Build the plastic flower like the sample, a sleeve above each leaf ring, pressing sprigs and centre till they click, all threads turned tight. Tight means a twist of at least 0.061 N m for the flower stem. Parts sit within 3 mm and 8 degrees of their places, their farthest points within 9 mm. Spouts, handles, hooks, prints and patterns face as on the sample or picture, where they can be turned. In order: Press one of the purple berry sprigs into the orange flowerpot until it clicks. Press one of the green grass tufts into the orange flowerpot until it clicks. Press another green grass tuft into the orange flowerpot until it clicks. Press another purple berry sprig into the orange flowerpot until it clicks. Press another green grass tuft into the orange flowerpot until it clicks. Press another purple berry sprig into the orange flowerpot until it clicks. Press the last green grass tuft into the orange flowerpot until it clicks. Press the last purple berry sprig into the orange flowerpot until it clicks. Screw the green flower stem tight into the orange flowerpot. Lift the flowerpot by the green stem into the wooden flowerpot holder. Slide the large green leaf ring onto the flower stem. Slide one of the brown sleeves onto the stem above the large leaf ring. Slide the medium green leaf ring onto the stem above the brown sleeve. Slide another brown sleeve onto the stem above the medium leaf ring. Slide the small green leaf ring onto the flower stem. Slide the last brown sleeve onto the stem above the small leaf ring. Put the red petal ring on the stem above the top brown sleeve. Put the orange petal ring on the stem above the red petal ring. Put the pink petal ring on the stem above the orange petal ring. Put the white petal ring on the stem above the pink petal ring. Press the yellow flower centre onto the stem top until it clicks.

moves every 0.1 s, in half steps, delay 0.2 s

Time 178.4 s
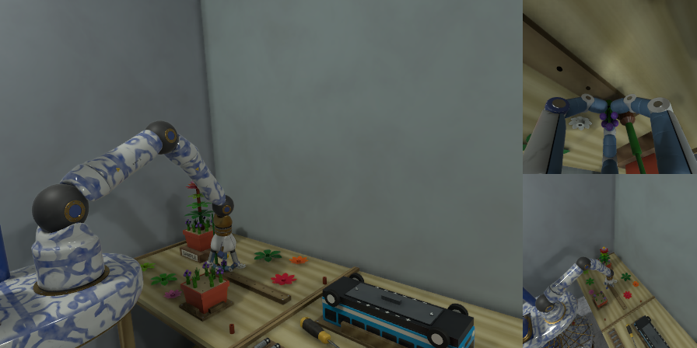C511 R457644567491598516414484549007t500487632i509505632m491505632e427519519

R498418480
R494410467498500500500
R492412447496500501500
R491420430496498499500
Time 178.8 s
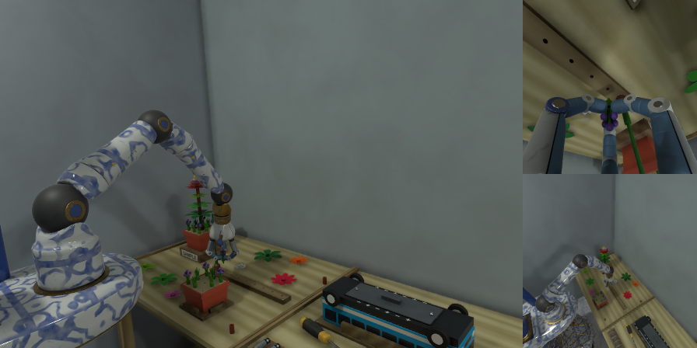C511 R456630564491598516414484549006t500488632i509505632m491505633e422506514

R490436414496498499500
R488450405494500499500
R485466399494500499500e474448450
R484478393494500499500
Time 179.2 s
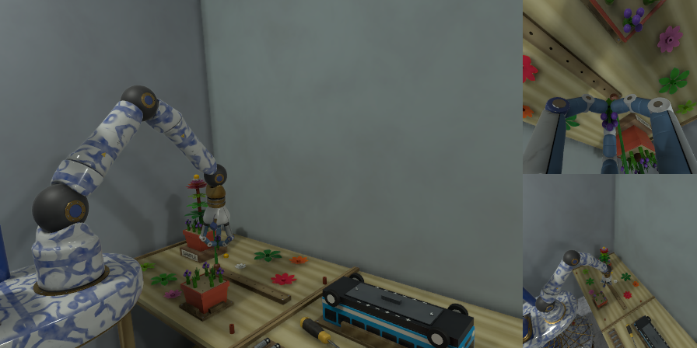C511 R454614548492599514414487549006t500488632i509505632m491505633e417491502

R484492391494500499500
R486504391493500497500
R486518395493498497500
R485530401494498499500
